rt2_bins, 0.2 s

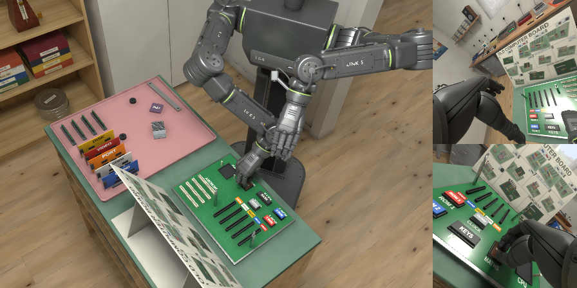R 475 38 36, 1 0 -100, 86 -51 1, 7, tips 13 30 103, 20 49 105, 5 50 105, -8 34 55, -18 33 50. L 513 113 330, 0 0 -100, -100 0 0, 81, tips 13 10 103, 18 -89 104, 3 -90 105, -11 -90 102, -24 -88 86. Base. Camera 1261 189 1202, -60 -20 -78, -37 93 4

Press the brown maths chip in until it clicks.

0 129 124 139 128 128 128 118 128 122 128 128 135 128 128 134 128 128 128 128 128 128 128 128 128 128 128 128 128 0 128 128 128 128 128 128 128 128 128 128 128 128 128 128 128 128 128 128
